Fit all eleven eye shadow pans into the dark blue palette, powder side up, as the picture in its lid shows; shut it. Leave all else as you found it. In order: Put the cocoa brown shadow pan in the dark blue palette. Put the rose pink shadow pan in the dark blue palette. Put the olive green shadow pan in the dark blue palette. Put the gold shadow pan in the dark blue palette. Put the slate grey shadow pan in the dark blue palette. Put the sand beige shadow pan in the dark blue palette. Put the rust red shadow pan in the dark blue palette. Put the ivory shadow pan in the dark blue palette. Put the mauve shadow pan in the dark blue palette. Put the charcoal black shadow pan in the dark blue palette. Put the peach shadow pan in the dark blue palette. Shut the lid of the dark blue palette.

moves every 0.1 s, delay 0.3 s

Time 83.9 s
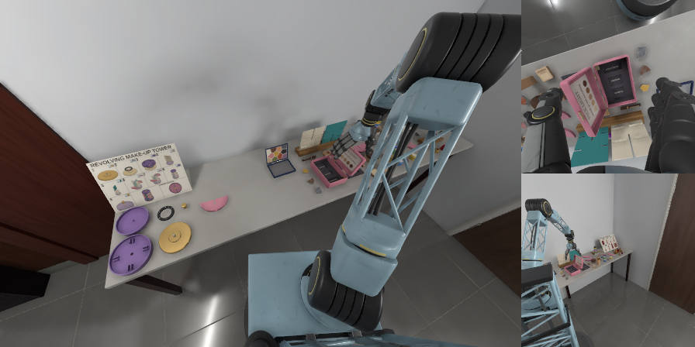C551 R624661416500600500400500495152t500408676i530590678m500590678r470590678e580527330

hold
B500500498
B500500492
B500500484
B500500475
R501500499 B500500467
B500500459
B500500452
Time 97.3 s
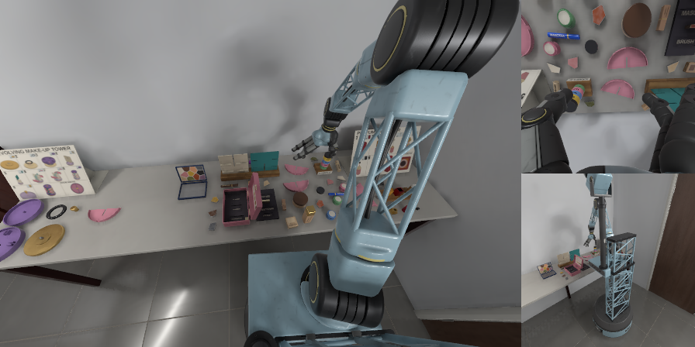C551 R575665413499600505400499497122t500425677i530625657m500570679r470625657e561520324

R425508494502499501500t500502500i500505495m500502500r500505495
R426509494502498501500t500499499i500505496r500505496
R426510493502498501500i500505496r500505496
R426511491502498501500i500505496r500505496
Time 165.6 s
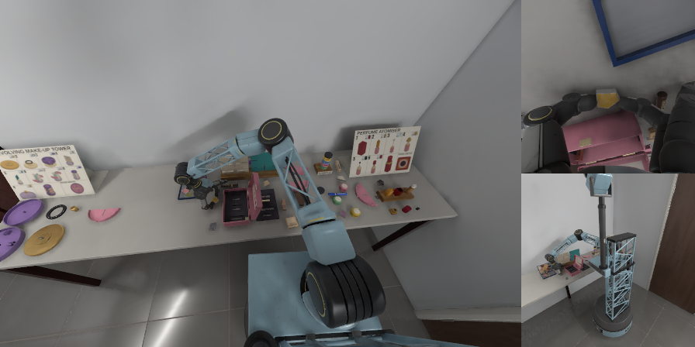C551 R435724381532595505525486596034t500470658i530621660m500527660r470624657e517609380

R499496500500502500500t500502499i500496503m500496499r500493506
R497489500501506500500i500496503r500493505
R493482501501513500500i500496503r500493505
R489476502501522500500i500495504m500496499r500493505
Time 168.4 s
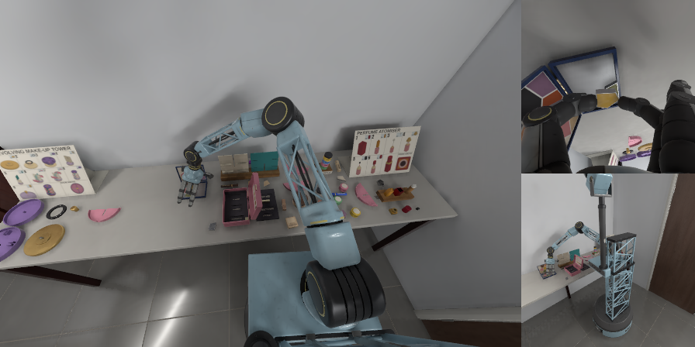C551 R404710392470595490489486402032t500471657i530610669m500526661r470606671e521586376

R494512507501515500500t500502500i500504497m500495498
R498508504501508500500
R499504501
hold
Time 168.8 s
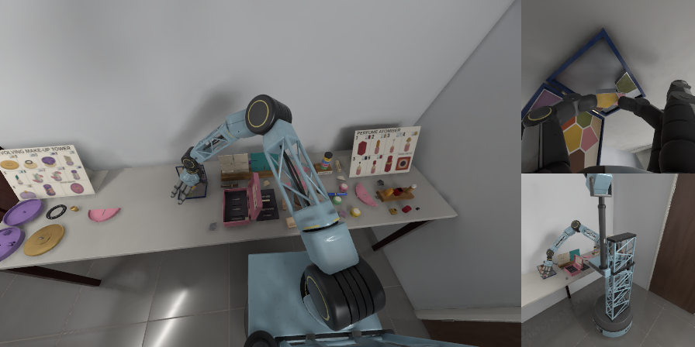C551 R399716397468595503448485416032t500471657i530610669m500526661r470606671e509580369

hold
hold
hold
hold
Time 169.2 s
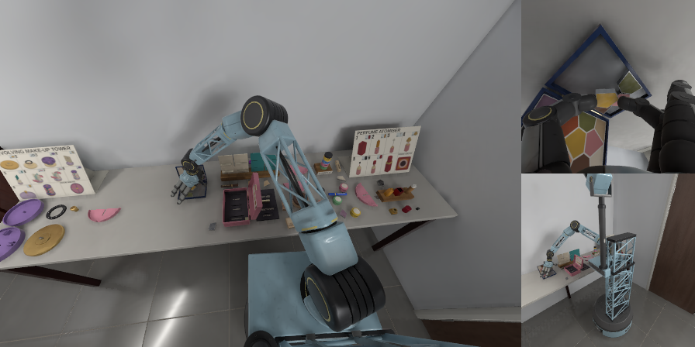C551 R398718399468595506442486420032t500470658i530610669m500525660r470606671e505579367

hold
R500500499
R500501498500498500500
R500502497
hold
R500501499
R500502499
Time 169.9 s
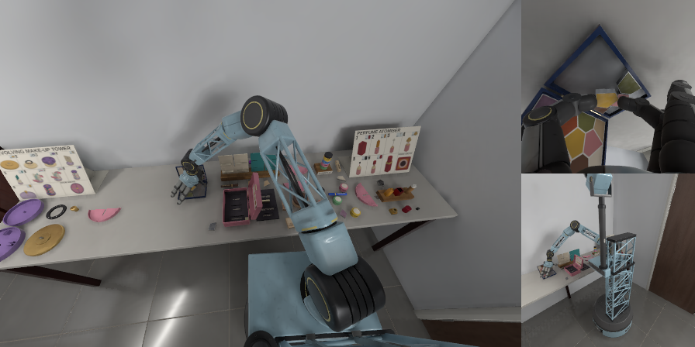C551 R398719398468595506443486419032t500470658i530610669m500525660r470606671e505579367

R500503500
R500504500
R500504500
R500504500
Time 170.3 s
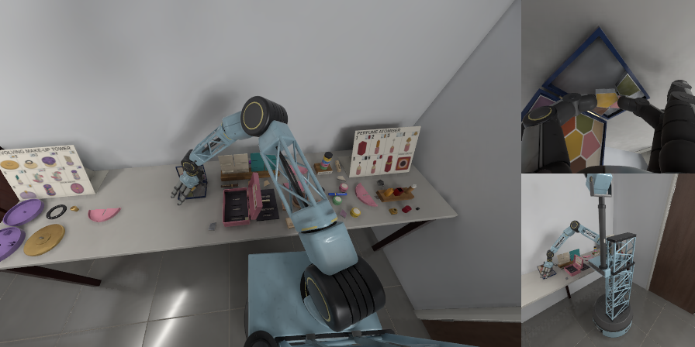C551 R398719398468595506444486419032t500470658i530610669m500525660r470606671e505580367

R500503500
R500502500
R501502500
R501502500
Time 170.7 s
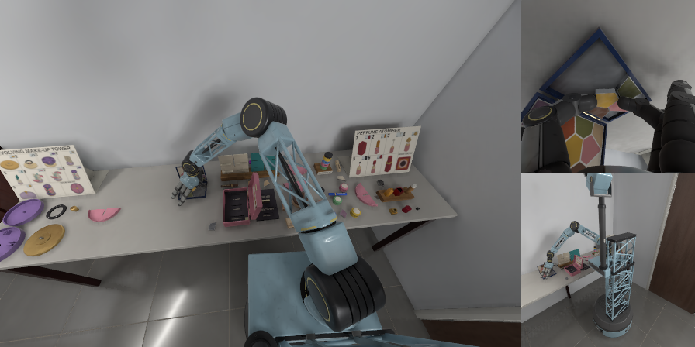C551 R398721398468595506444486419032t500470658i530610669m500525660r470606671e504581368

R500500500
hold
hold
hold
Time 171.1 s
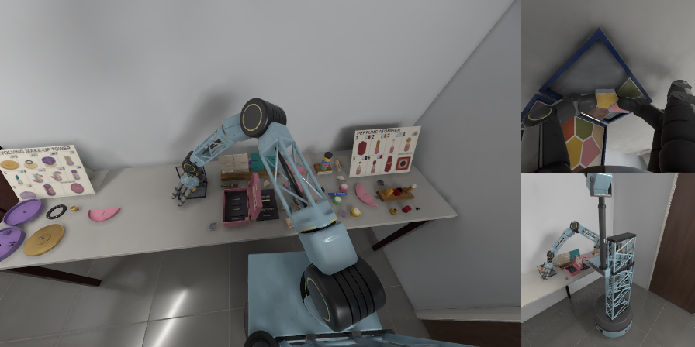C551 R398722398468595506444486419032t500470658i530610669m500525660r470606671e504582368

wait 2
R501499500
hold
R500499499
R498499499
R498499498
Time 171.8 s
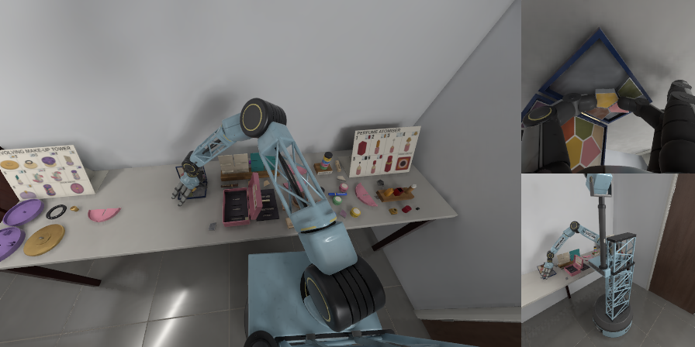C551 R398722398468595506444486419032t500470658i530610669m500525660r470606671e504581368

hold
R499500499
hold
hold
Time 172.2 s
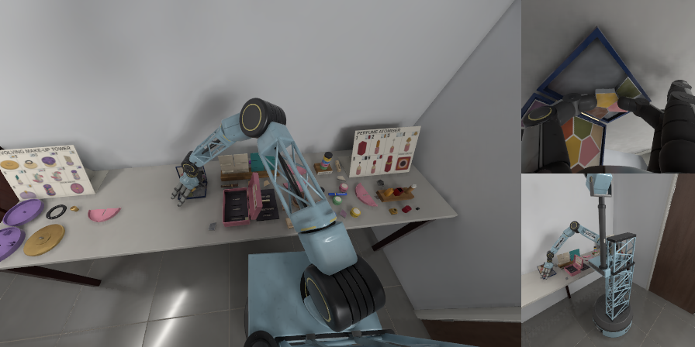C551 R398722397468595506444486419032t500470658i530610669m500525660r470606671e504581368

hold
hold
hold
hold
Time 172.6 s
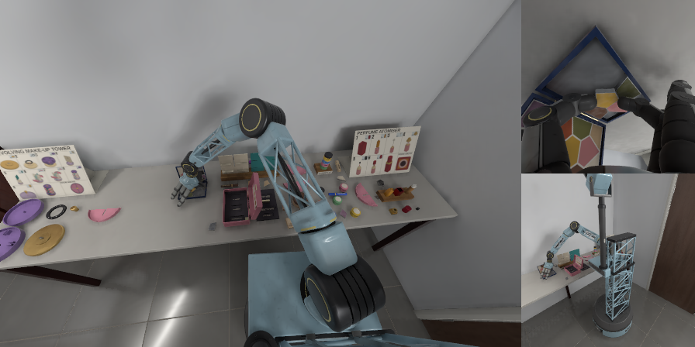C551 R397722397468595506444486419032t500470658i530610669m500525660r470606671e504581367

Rt500501500i500502499m500498499
Rt500501500i500501500m500499500
Rt500499500m500501500
hold
Rt500498500m500502500
Rt500498500i500502499m500503500r500502499
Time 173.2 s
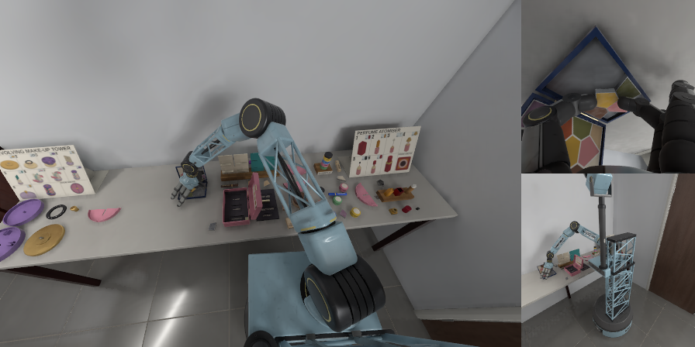C551 R397722397468595506444486419032t500470658i530611668m500525660r470606671e504581367

Rt500495500i500505496m500506500r500506496
Rt500494500i500508494m500507500r500512492
Rt500496500i500510492r500514490
Ri500509493r500511491
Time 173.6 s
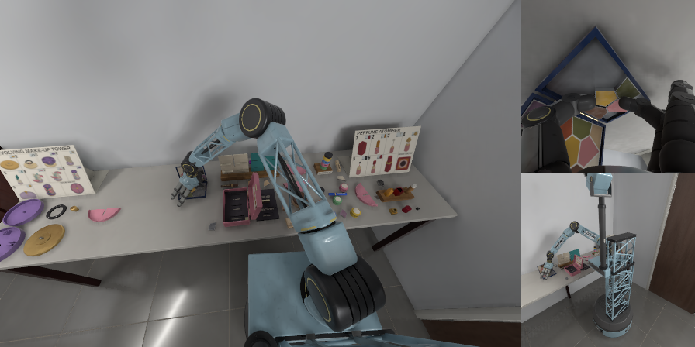C551 R397722397468595506444486419035t500469658i530611669m500527661r470606671e504581368

R501498499500499500500i500506495r500507494
R501495499500498500500i500504496r500504496
R503490496500493500500r500503498
R505486492500486500500i500502498
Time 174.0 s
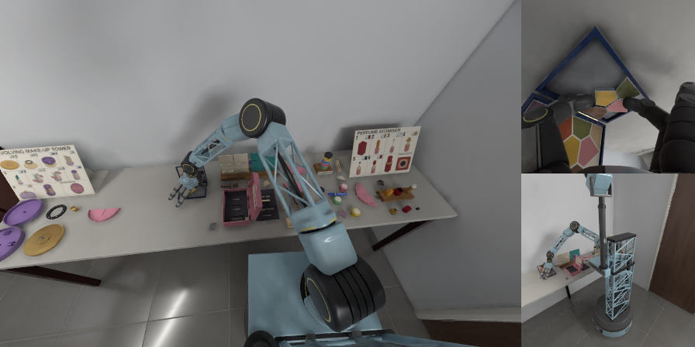C551 R397722397468595506444486419047t500464658i530621660m500534661r470621660e504581367

R509483487500477499500i500505496
R511482482500469499500
R512484479500463498500i500503497
R512487479500460498500
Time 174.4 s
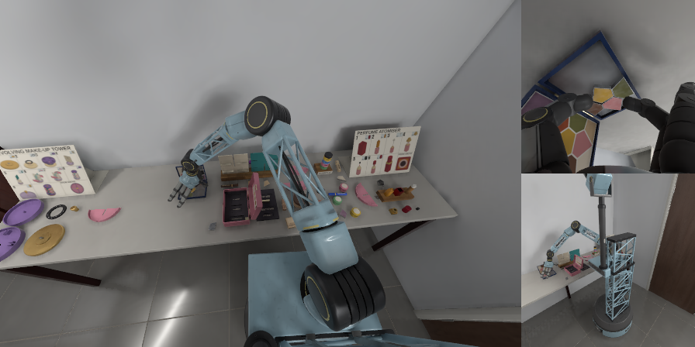C551 R399717395468595502455487412047t500464658i530621660m500534661r470625657e508581369

R512490480500459498500
R512493481499459498500
R512494481499459498500
R512496481500458498500
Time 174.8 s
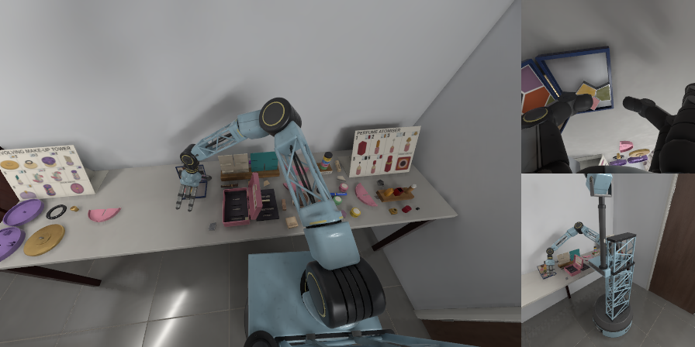C551 R403712387473596490497488401047t500464658i530625657m500534661r470624657e519586375

R511497481500458498500
R511497482501458498500
R511498482501459499500
R511498482501459499500
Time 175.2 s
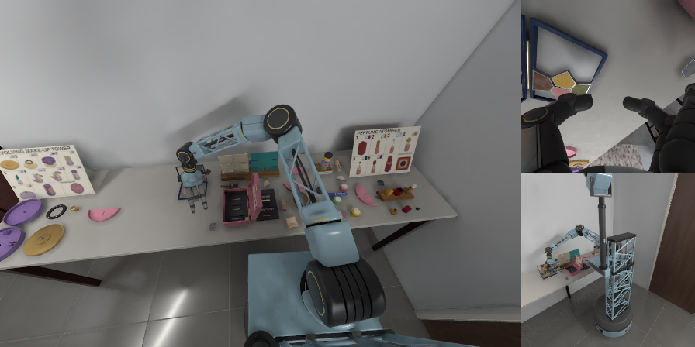C551 R409709379487596476558488419047t500464658i530625657m500534661r470624657e522595379

R511499481501459498500
R512499481502458498500
R512499481502458499500
R513499481501459500500
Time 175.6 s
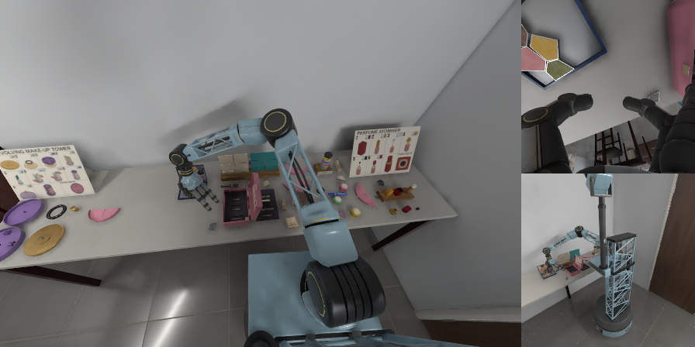C551 R413708372503597475592488464047t500464658i530625657m500534661r470624657e519599379

R513501481501459500500
R513502481502459500500
R513501481502459501500
R514502481501459501500
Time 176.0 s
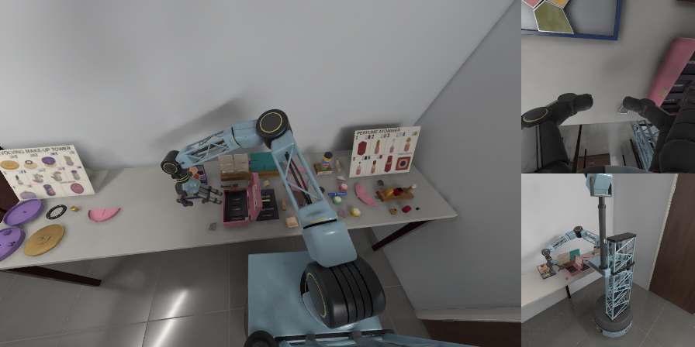C551 R419708364516597483597487520047t500464658i530625657m500534661r470624657e515599378

R515502482501459501500
R515503482501459501500
R515503482501459501500
R515505482500460501500
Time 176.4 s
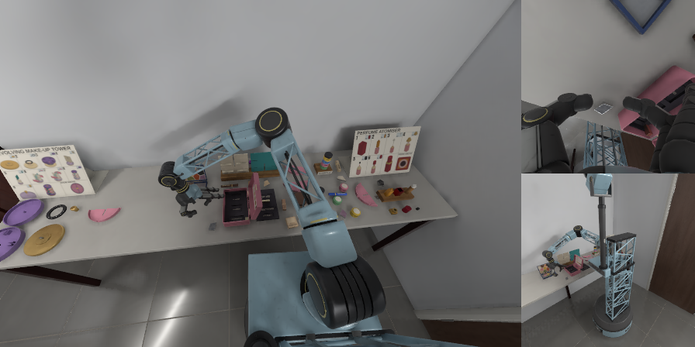C551 R424709357521598496570488570047t500464658i530625657m500534661r470624657e514597377

R515506482500460502500
R516507482500459502500
R516509482500459502500e512499503
R516512482500460501500e512503504
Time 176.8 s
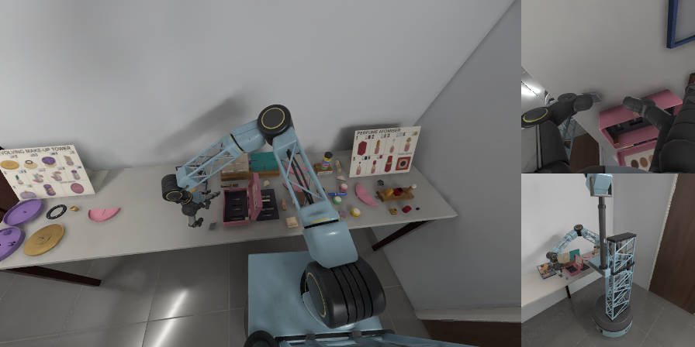C551 R430710350518598509521487597047t500464658i530625657m500534661r470624657e516594377

R514514484499463501500
R513514486499468501500
R509513490499476501500
R506511494500485501500
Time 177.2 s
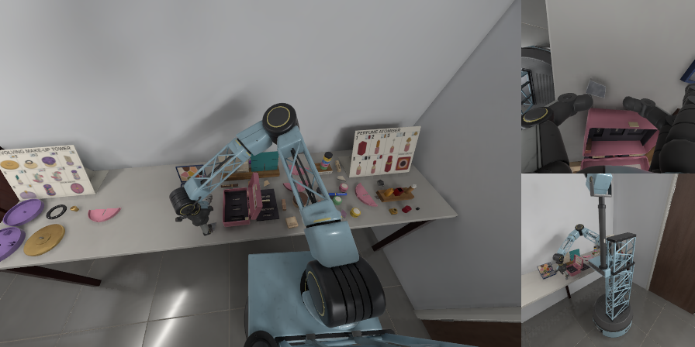C551 R436715343508598517465487593047t500464658i530625657m500534661r470624657e521593378

R503507497500493501500
hold
hold
hold
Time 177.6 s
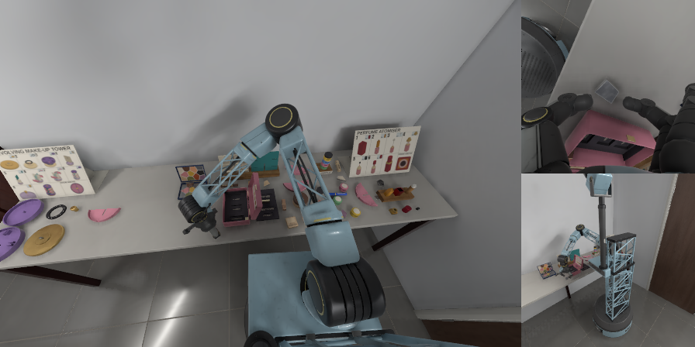C551 R439719339502598518438487578047t500464658i530625657m500534661r470624657e524594379

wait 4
R500501499
R499503499
R498505498
R498505498
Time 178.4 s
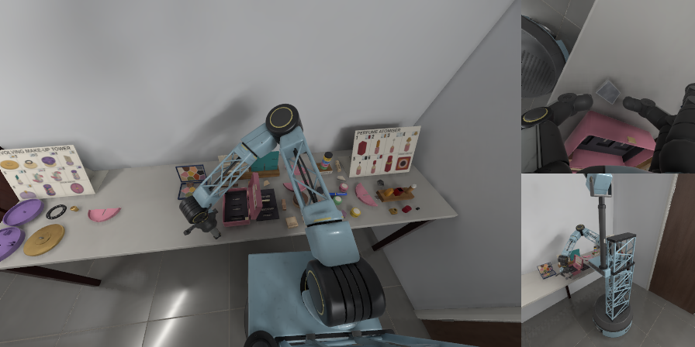C551 R439720339501598518438487577047t500464658i530625657m500534661r470624657e524594379

R498505498
R498505499500499500500
R499505499
R500503500
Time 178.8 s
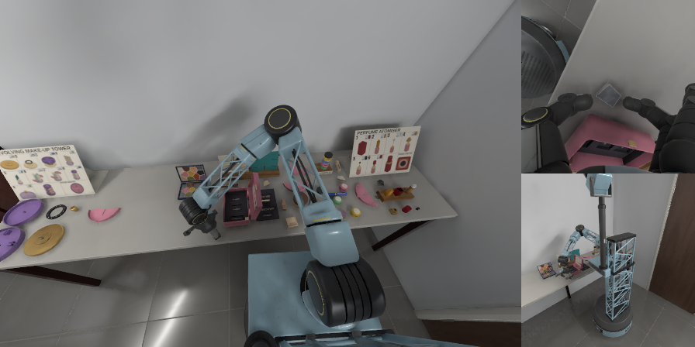C551 R438721339501598518438487577047t500464658i530625657m500534661r470624657e523596379

R501502500
R501502501e502505502
R502503501
R502502501
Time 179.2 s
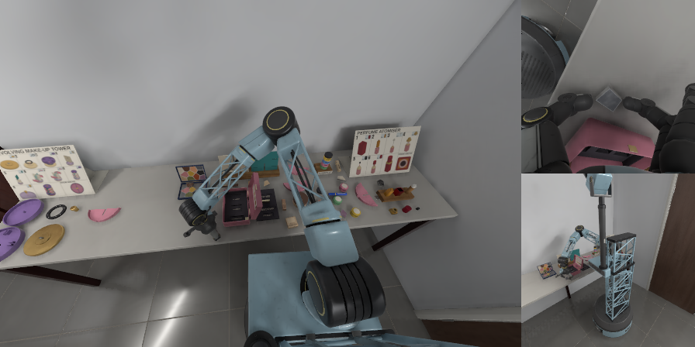C551 R438723338501598518438487577047t500464658i530625657m500534661r470624657e521597379

R502502501
R501502501
R501503501
R500500500
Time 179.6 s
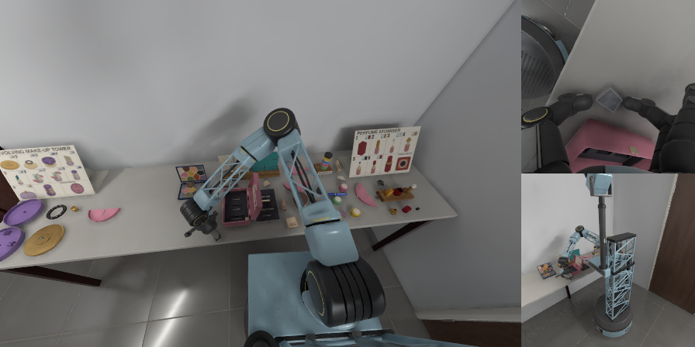C551 R438725339501598518437487577047t500464658i530625657m500534661r470624657e522599379

hold
Rt500499500
hold
hold
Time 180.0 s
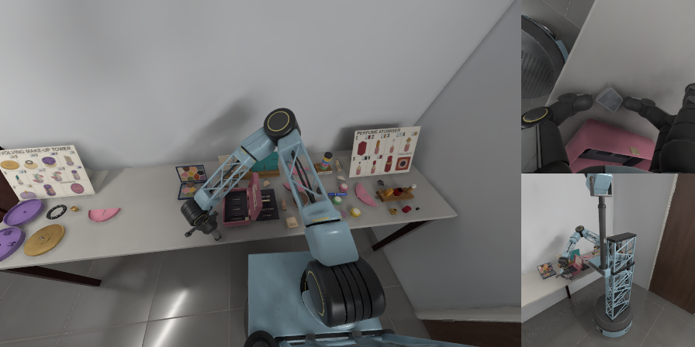C551 R439725339501598518437487577047t500464658i530625657m500534661r470624657e522599380

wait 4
Rt500503500m500497499
Rt500504500m500496499
Rm500495500
Rt500504500m500495500
Rt500506500m500500501
Rt500502500i500499501m500498499
Rt500502499i500493506m500496498r500496503
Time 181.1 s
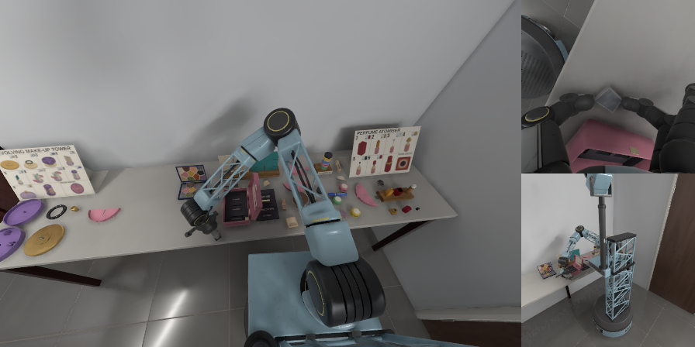C551 R439725339501598518437487577041t500467658i530625657m500530660r470624657e522599380

R500501500m500494498r500493506
R500499500500501500500t500502499i500492506r500493506
R500496500500502500500i500492506m500496499r500492506
R499490503500507500500i500492506m500496499
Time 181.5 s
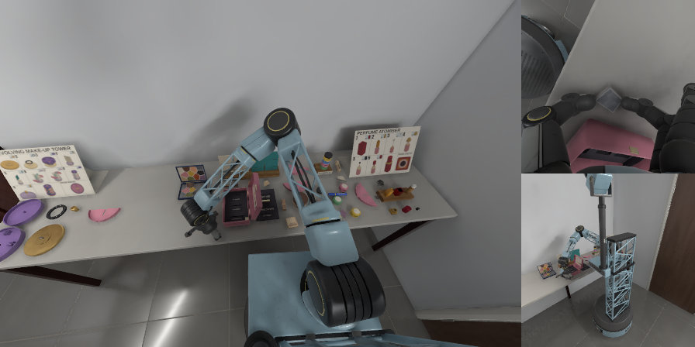C551 R439725339501598518437487577039t500468658i530621660m500530660r470622660e522598380

R497483507500514500500i500492505
R494478511500523500500i500493504r500495503
R492476515500532499500i500495503r500495503e498491497
R491477517500538499500r500494503e498494498
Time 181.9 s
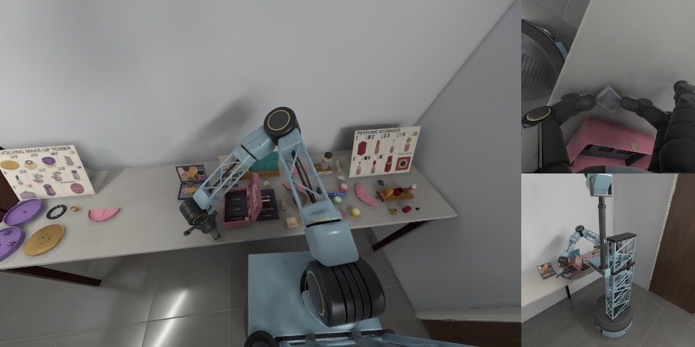C551 R438722340502598518443486581038t500468658i530612667m500530660r470613666e522597379

R491480519500541500500e496495497
R491484519501541500500e496496498
R491488519501541500500
R491491519500541499500
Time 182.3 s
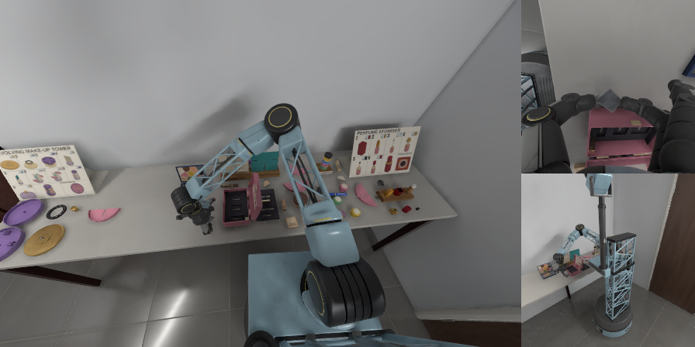C551 R436713345510598515484487598038t500468658i530606670m500530660r470607670e522594378

R491493520500542499500
R491494520501542500500
R492496520501541500500
R493496519500541500500e502503501
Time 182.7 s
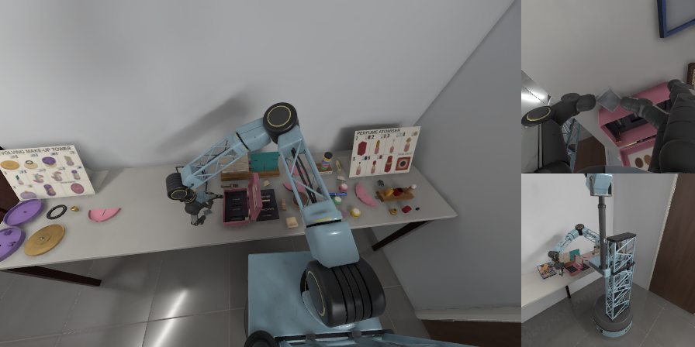C551 R432708353517598507541487590038t500468658i530606671m500530660r470606670e521593378

R493498519500541500500e503505502
R492498519500541500500e503504502
R492498519500541500500e504502502
R493499519500542500500
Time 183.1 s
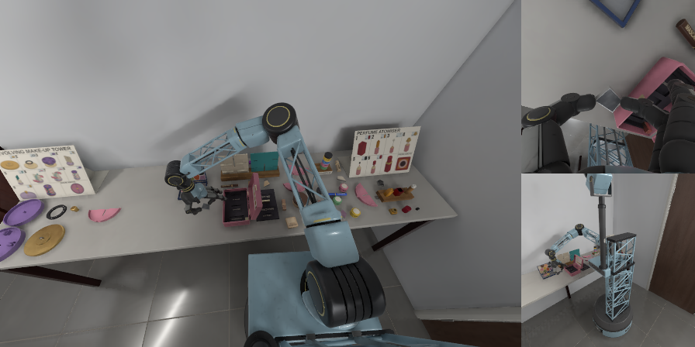C551 R429707361519598497584486552038t500468658i530606671m500530660r470606670e521592378

R494501519500542500500
R494501519500542500500
R493501520500542500500
R494501520500541500500
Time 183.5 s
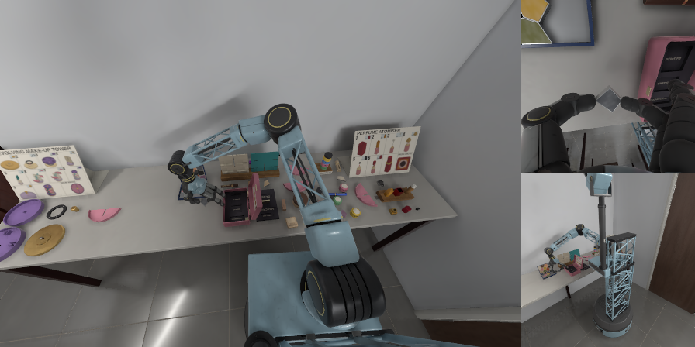C551 R426707368514598487599486497038t500468658i530606671m500530660r470606670e522594378

R494502520501541501500
R493502519501542501500
R493502519501542501500
R493504519500542500500
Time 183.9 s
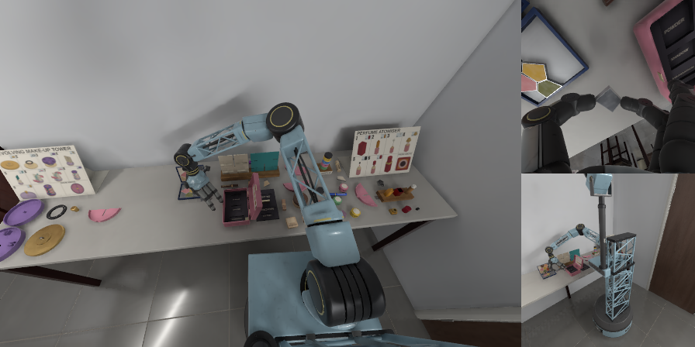C551 R423707375506598482584485448038t500468658i530606671m500530660r470606670e524593379

R493505519500542500500
R492506520500542500500
R492507521501541501500
R491509523501541500500
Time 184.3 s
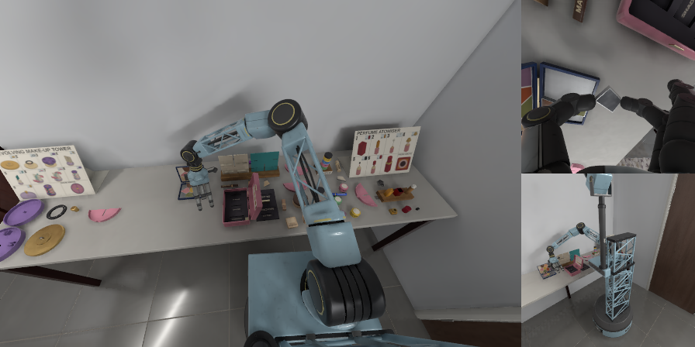C551 R420709384493598483535486407038t500468658i530606671m500530660r470606670e526590378

R490511525501541500500
R489514524500538500500
R489516521500531500500
R492514516501523500500
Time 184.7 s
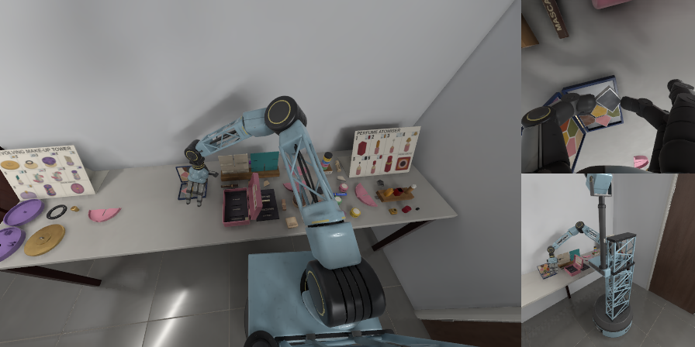C551 R416712393485598490478487403038t500468658i530606671m500530660r470606670e523586376

R495511509501514500500
R498506504501507500500
hold
hold
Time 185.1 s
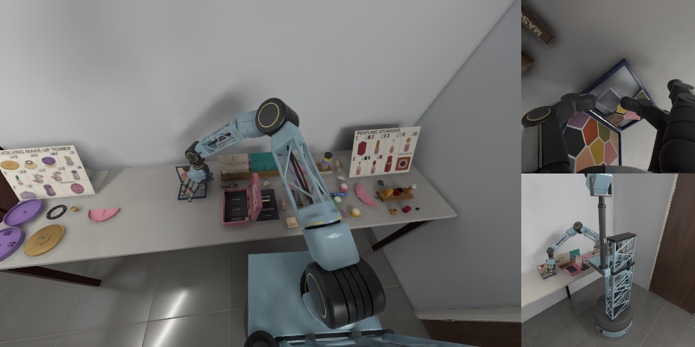C551 R412718401483598497441487420038t500468658i530606671m500530660r470606670e516586374

hold
R500500500
hold
hold
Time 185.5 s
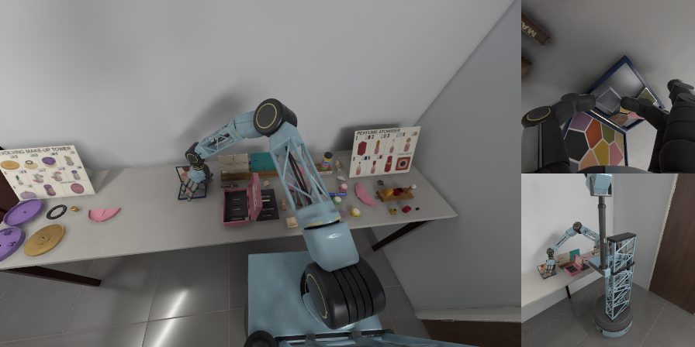C551 R412719402483598498438487422038t500468658i530606671m500530660r470606670e515586374

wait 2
R499501499500502500500
R498502499500503500500
R499503499
R500504500500501500500
R501504500
R500504499
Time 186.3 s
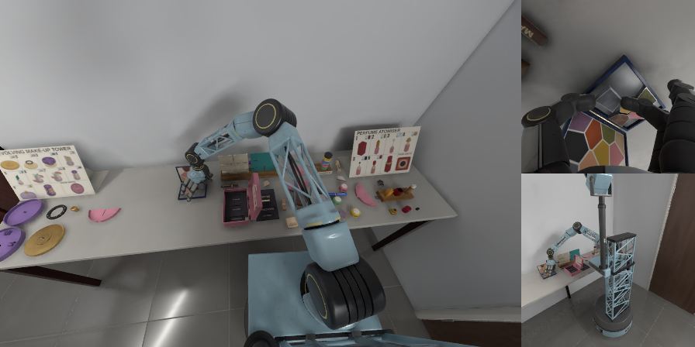C551 R411719402483598498437487424038t500468658i530606671m500530660r470606670e514586373

R500504499
R500504500
R500503500
R500500500
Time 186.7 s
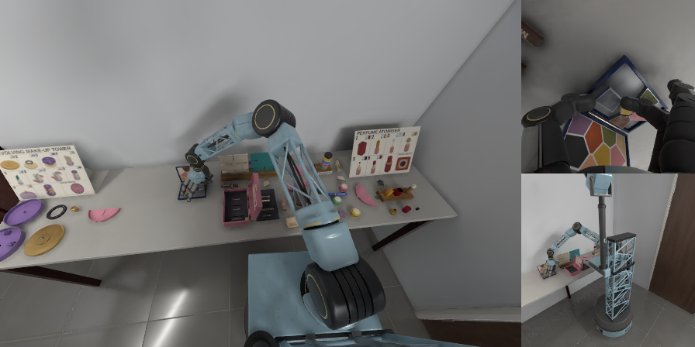C551 R411721402483598498436487424038t500468658i530606671m500530660r470606670e513587373

hold
hold
hold
hold
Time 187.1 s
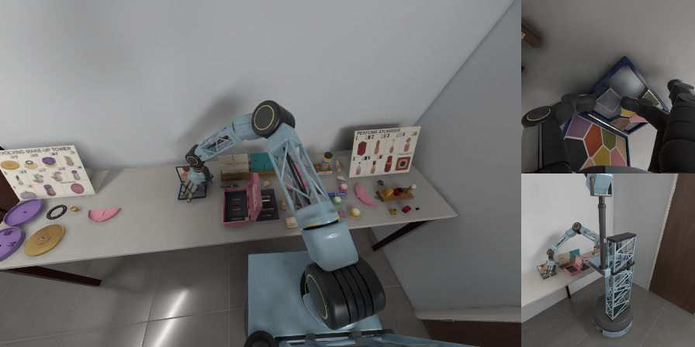C551 R411722401483598498436488424038t500469657i530606671m500530660r470606670e513587373

hold
R500499500
hold
hold
hold
Rt500501500m500495497r500499501
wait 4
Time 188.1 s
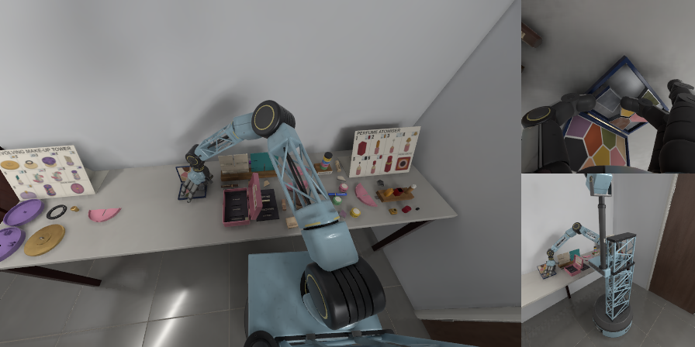C551 R411722401483598498436487424038t500468658i530606671m500530660r470606670e513587373

Rt500501500m500498499
Rt500501500m500500501
Rt500499500m500501500
hold
Rt500498500m500501499
Rt500498500m500502500
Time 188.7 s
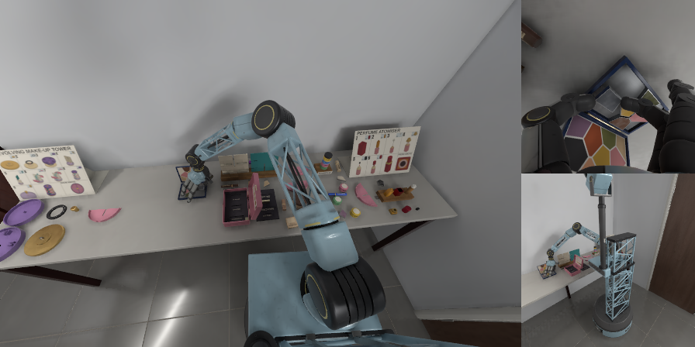C551 R411722401483598498436487424039t500468658i530606671m500530660r470605671e513587373

Rt500496500m500503500
hold
hold
hold
R500498499
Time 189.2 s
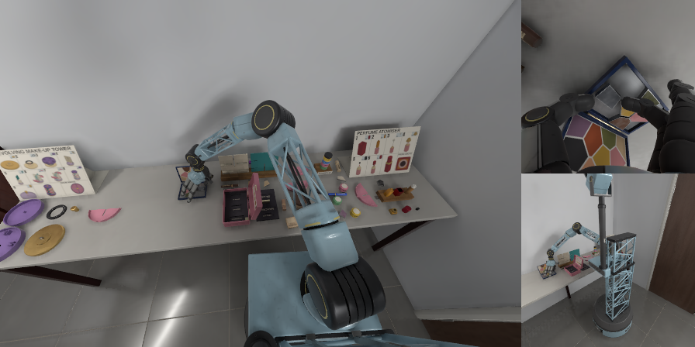C551 R411722401483598498436487424044t500465658i530606671m500533660r470605671e513587373

R500495498500499500500t500499500
R499490494501494500500i500504497r500505497
R498485489502487500500i500511492r500512492
R496482482503479500500i500514491m500501500r500514491
R493481478504471500500i500511492r500512491
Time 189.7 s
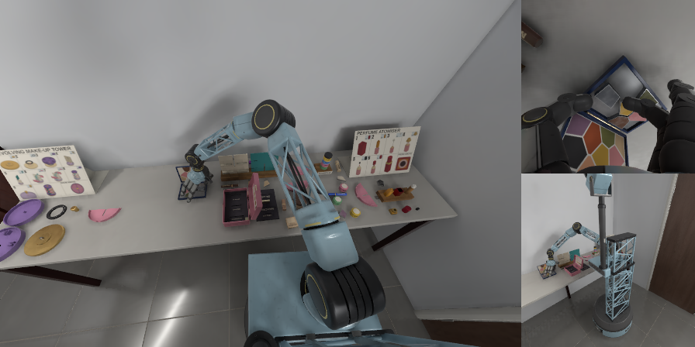C551 R411720401483598498437488423047t500464658i530606671m500533660r470605671e513586373

R492484477504466500500i500508494r500508493
R491488479503462501500i500504496r500505495
R490492482503461501500i500505496r500504497
R490495485502461502500i500504496
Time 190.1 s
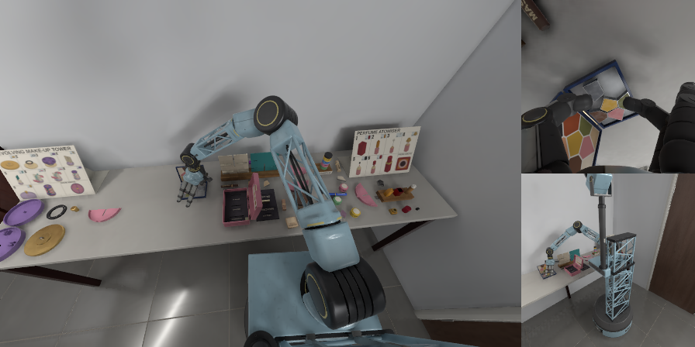C551 R409714394483599498465492407048t500463658i530619662m500534660r470620661e515583373

R489497486502461502500
R490498488502460502500
R490498488501460502500
R489498488501460503500
